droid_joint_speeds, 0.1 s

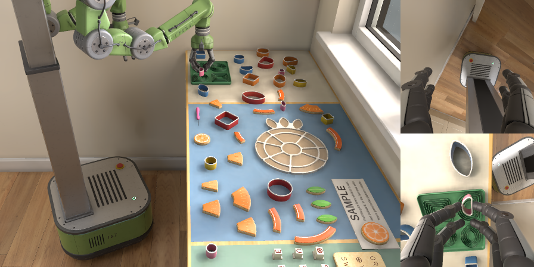R joints -14 -10 70 49 125 141 -15, 504 -96 67, 0 -1 -100, -90 44 0, 16, tips 18 -16 146, 18 16 147, -18 13 145, -18 -13 146. L joints -4 -68 62 118 120 148 -139, 240 186 67, 0 0 -100, 11 -99 0, 126, tips 18 74 147, 18 -74 147, -18 -74 147, -18 74 147. Torso joints 683. Base. Camera -145 -1445 825, 35 72 -60, 91 -42 2

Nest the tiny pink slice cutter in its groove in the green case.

[-0.14, 0.20, -0.13, -0.10, 0.04, -0.04, 0.03, 0.99, 0.000, 0.000, 0.000, 0.000, 0.000, 0.000, 0.000, 0.000, 0.000, 0.000, 0.000, 0.000, 0.00, -0.01, 0.03, -0.01, -0.01, 0.01, -0.01, 0.00, 0.000, 0.000, 0.000, 0.000, 0.000, 0.000, 0.000, 0.000, 0.000, 0.000, 0.000, 0.000, -0.004, 0.000, 0.000, 0.00]
